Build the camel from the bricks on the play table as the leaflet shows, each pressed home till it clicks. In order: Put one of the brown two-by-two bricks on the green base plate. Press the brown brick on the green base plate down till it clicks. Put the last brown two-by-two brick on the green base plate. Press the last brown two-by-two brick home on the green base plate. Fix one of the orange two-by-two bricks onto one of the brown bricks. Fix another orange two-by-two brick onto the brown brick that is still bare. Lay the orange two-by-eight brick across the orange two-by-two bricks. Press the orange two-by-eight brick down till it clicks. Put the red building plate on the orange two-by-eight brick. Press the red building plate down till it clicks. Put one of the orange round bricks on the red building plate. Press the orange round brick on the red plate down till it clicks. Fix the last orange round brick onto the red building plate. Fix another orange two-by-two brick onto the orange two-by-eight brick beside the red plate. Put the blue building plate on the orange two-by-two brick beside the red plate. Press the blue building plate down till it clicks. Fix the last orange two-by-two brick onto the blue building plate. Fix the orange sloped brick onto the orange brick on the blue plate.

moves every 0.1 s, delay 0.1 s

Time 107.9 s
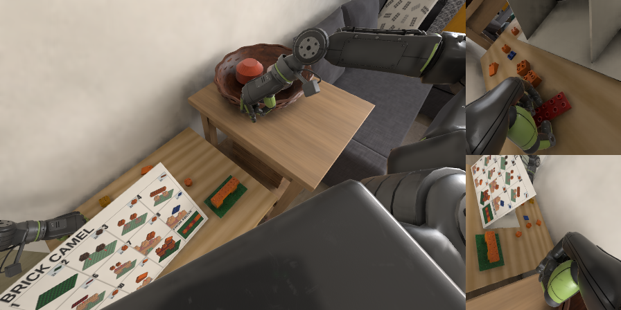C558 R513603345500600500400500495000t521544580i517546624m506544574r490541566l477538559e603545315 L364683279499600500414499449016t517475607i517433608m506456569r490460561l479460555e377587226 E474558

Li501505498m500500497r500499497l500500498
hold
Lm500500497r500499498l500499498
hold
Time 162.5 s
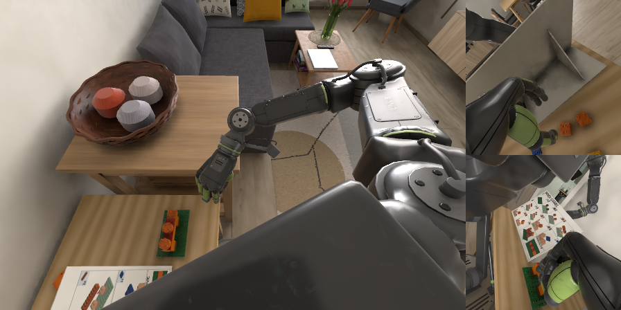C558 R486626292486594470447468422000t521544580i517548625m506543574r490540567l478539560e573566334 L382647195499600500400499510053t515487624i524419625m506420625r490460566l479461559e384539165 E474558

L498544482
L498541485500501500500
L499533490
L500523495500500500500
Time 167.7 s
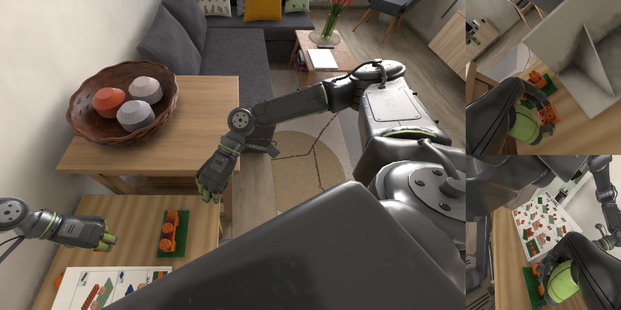C558 R486626292486594470447468422000t521544580i517548625m506543574r490540567l478539560e573566333 L408646269496600495400496504026t515475624i524434625m506434626r490457556l478459551e369567211 E474558

L541497531502499498500
L543499530
L545503528502499498500e509513537
L546508525503499498500e511512536
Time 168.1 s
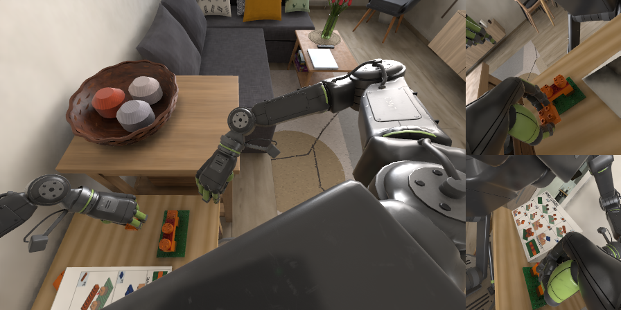C558 R486626292486594470447468422000t521544580i517548625m506543574r490540567l478539560e573566333 L427646283499600497400499502026t515475624i524434625m506434626r490457556l478459551e372572227 E474558

L542512521e513514533
L536516517502499499500e514516528
L526519511
L514518505502500499500
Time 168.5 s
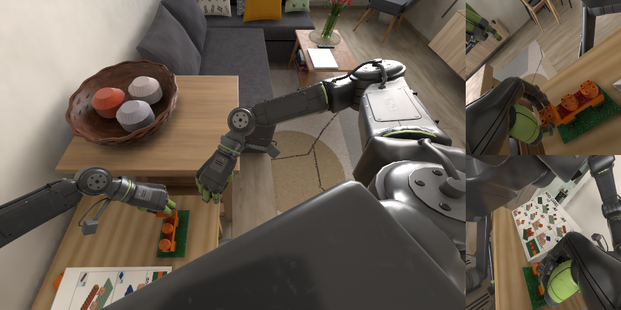C558 R486626292486594470447467422000t521544580i517548625m506543574r490540567l478539560e573566333 L441652291500600499400500501026t515475624i524434625m506434626r490457556l478459551e376577237 E474558

L506511501
hold
hold
hold
hold
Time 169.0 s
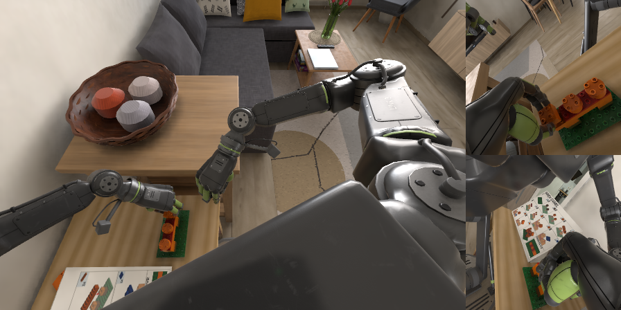C558 R486626292486594470447467422000t521544580i517548625m506543574r490540567l478539560e573566333 L444656292501600500400501501026t515475624i524434625m506434626r490457556l478459551e378581240 E474558

hold
L499499499
hold
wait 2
L501503498500499499500
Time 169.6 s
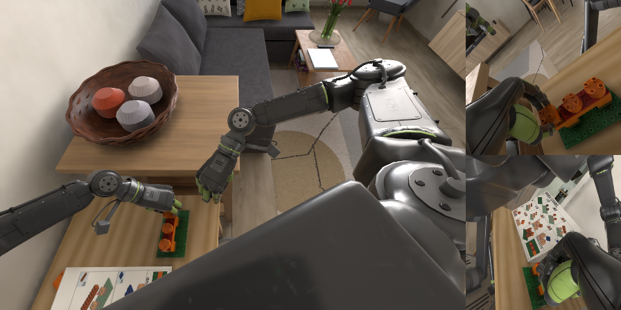C558 R486626292486594470447467422000t521544580i517548625m506543574r490540567l478539560e573566333 L443656292501600500400501501026t515475624i524434625m506434626r490457556l478459551e378581240 E474558

L501506498500499498500
L500507498
L500506499
L501504499501500500500
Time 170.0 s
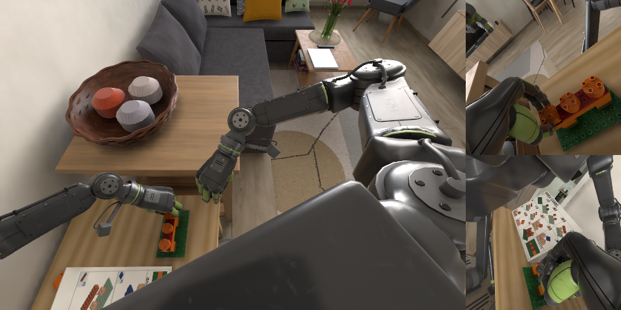C558 R486626292486594470447467422000t521544580i517548625m506543574r490540567l478539560e573566333 L444659291503600500400503500026t515475624i524434625m506434626r490457556l478459551e379583239 E474558

L501503499
hold
L500502498
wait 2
L500498497504499500500
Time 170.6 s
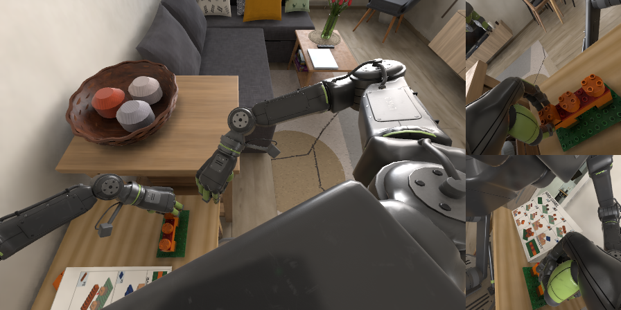C558 R486626292486594470447467422000t521544580i517548625m506543574r490540567l478539560e573566333 L444660292503600501400503500026t515475624i524434625m506434626r490457556l478459551e379583239 E474558

L500496497507498500500
L500497498505498500500
L501499498
L500502499
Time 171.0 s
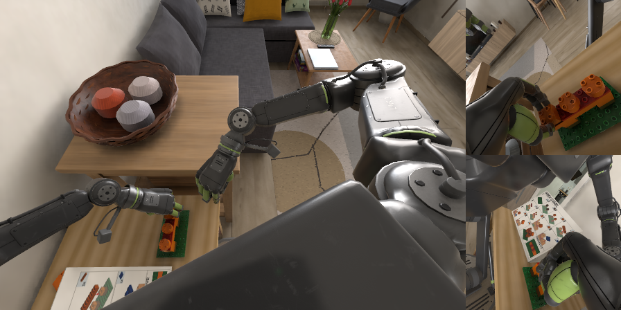C558 R486626292486594470447467422000t521544580i517548625m506543574r490540567l478539560e573566333 L444659291503600508400503498026t515475624i524434625m506434626r490457556l478459551e378582236 E474558

L500504499
hold
L501501499
hold
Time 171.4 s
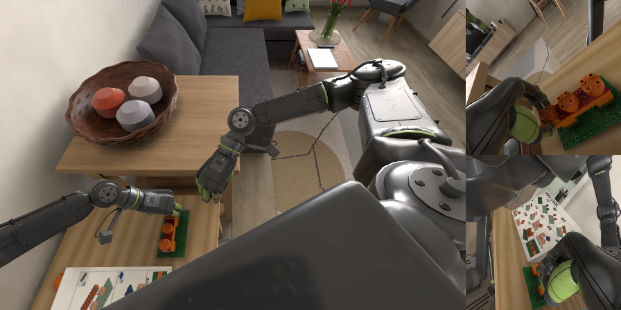C558 R486626292486594470447467422000t521544580i517548625m506543574r490540567l478539560e573566333 L444660291503600508400503498026t515475624i524434625m506434626r490457556l478459551e378583235 E474558

hold
L500504499
L500507499t502476493i498512496
L500509498
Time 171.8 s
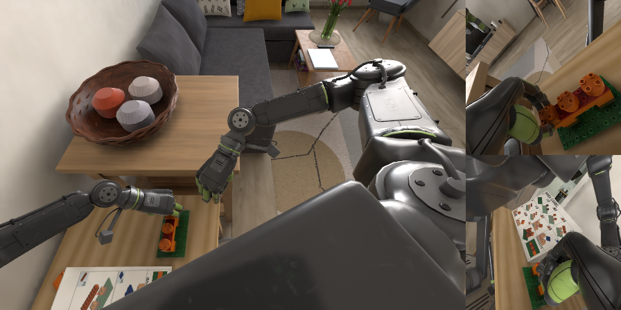C558 R486626292486594470447467422000t521544580i517548625m506543574r490540567l478539560e573566333 L444661291503600508400503498026t515475624i524434625m506434626r490457556l478459551e378584236 E474558

L501510498
L500509498
Lt503474492i499510497
hold
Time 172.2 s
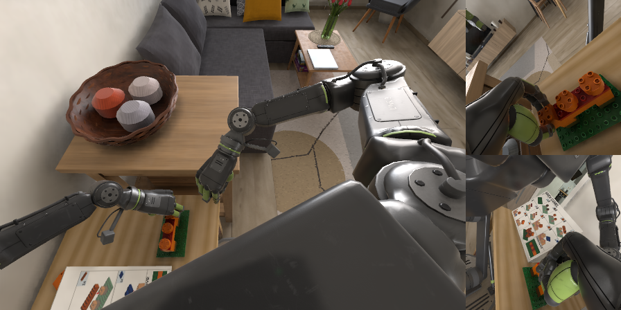C558 R486626292486594470447467422000t521544580i517548625m506543574r490540567l478539560e573566334 L444661292503600508400503498026t515476624i523435625m506435625r490457556l478459551e378584236 E474558

L500508498
L500507498t502481495i499507498m500509497
L500503498t501493499i500502500m500503499
L500499498t500501500i500499500m500499500
L500498498t500503500i500497500m500497500
L500498498t500505500i500495500m500496500
L500493498t500512500i500486500m500485500r500502504l500500503e498494502
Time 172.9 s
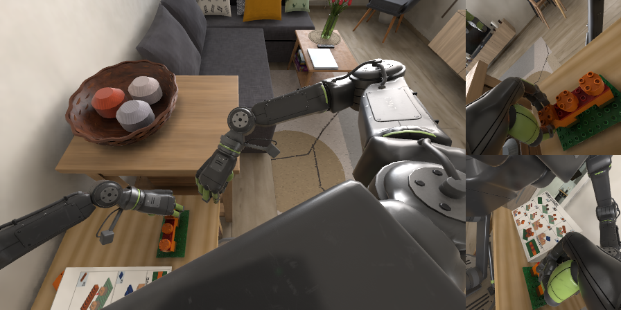C558 R486626292486594470447467422000t521544580i517548625m506543574r490540567l478539560e573566333 L444661291503600508400503498031t514478624i523432625m506432625r490457556l478459551e378584235 E474558

L500487499t500509500i500489500m500487500l500501503
L500480500t500505500i500493500m500492500r500502507l501502506
L501477499t501500500r500500504l500501504
L500485499r500500504l500500503
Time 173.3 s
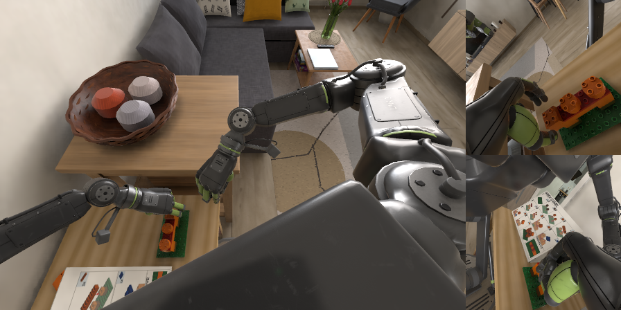C558 R486626292486594470447467422000t521544580i517548625m506543574r490540567l478539560e573566333 L444655291503600508400503498053t514488624i523420625m506419625r490459562l479460556e376579235 E474558

L500495500l500500502
Lr500500502
hold
L501499499r500501501l500500501
